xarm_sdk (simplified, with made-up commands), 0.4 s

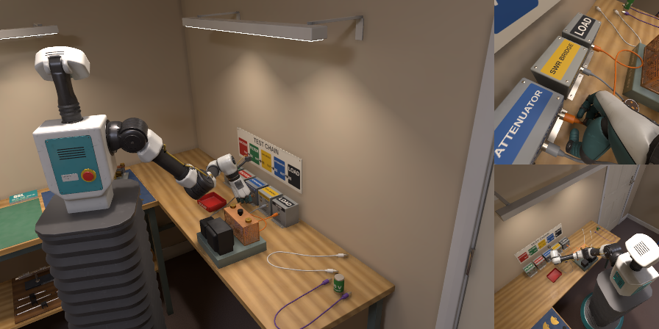R 355 -607 42, 44 -15 -88, -86 -35 -37, 11, tips 18 29 106, 17 65 108, 6 44 74, -10 40 66, -21 39 60. Base. Camera -1323 -402 997, 90 -12 -41, -16 -99 -6
arm.set_servo_cartesian([355.5, -606.8, 41.8, -157.1, -16.6, -74.9])
arm.set_gripper_position(98)
arm.move_thumb(17.7, 28.5, 106.3)
arm.move_index(17.4, 65.5, 107.8)
arm.move_middle(6.1, 43.6, 74.2)
arm.move_ring(-9.7, 39.7, 66.4)
arm.move_little(-21.4, 38.9, 59.6)
base.move(0.0, 0.0, 0.0)

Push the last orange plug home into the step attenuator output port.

arm.set_servo_cartesian([353.1, -607.8, 43.3, -157.1, -16.6, -75.0])
arm.set_gripper_position(85)
arm.move_thumb(17.7, 31.0, 106.3)
arm.move_index(17.9, 62.7, 107.7)
arm.move_middle(5.7, 43.3, 74.2)
arm.move_ring(-9.7, 40.7, 66.4)
arm.move_little(-21.0, 39.0, 59.0)
